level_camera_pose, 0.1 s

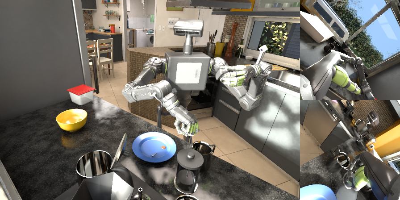R 168 454 574, 6 98 -21, 90 -14 -42, 0, tips 18 37 106, 19 52 107, 7 44 65, -10 42 57, -21 41 52. L 346 228 761, -98 5 19, 19 -5 98, 96, tips 15 12 123, 21 -106 124, 4 -106 125, -13 -107 122, -28 -104 102. Camera 584, 1 45 89, 100 -3 0
R542613393506598479590486458000t500500500i500500500m500500500r500500500l500500500 L587557440402505519519495598096t500500500i500500500m500500500r500500500l500500500

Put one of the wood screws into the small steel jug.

R553615390508595471591481463000t500503499i501496498m500500501l500499500
